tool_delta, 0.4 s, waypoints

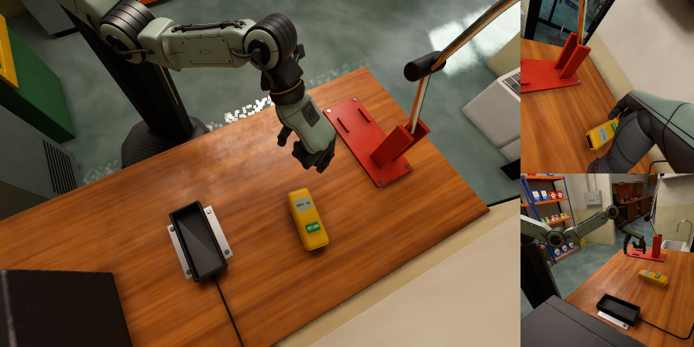R 102 534 269, -11 99 -11, 79 2 -61, 62, tips 20 1 149, 19 112 150, 8 53 90, -13 48 80. Camera 695, 1 93 38, 100 -1 0

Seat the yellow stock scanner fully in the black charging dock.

R480529521486472462501t500500500i500500500m500500500r500500500
